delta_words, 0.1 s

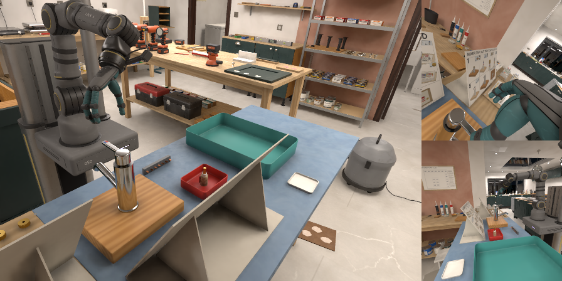R -229 262 590, 18 97 -18, -53 -6 -84, 64, tips 13 1 104, 20 78 105, 5 77 105. Base. Camera 560, 3 47 88, 100 -6 0

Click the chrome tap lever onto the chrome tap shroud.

R left 29 up 20 away 29 tipnear 4 cw 8 tipright 10 open 1t500500500i500500500m500500500 B500500500
